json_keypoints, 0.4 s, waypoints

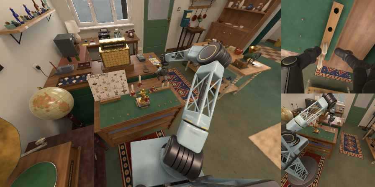R 819 -162 181, 0 1 -100, 90 43 0, 33, tips 0 -29 175, 30 124 157, 0 27 178, -30 124 157. Base. Head -8 49. Camera 18 192 910, 65 -9 -75, -14 -99 0
{"arm": {"points": [819.6, -163.1, 301.2, 795.6, -173.3, 181.1, 843.2, -150.9, 181.2], "thumb": [0.0, -29.2, 175.4], "index": [30.3, 124.4, 157.1], "middle": [0.0, 26.7, 177.7], "ring": [-30.3, 124.2, 156.7]}, "base": [0.0, 0.0, 0.000], "head": [-0.140, 0.854]}

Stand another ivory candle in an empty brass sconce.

{"arm": {"points": [829.5, -204.1, 254.8, 806.0, -214.9, 134.6, 854.1, -192.3, 134.9], "thumb": [0.0, -29.9, 175.3], "index": [30.3, 124.3, 157.2], "middle": [0.0, 26.8, 177.6], "ring": [-30.3, 123.9, 157.0]}, "head": [-0.142, 0.854]}
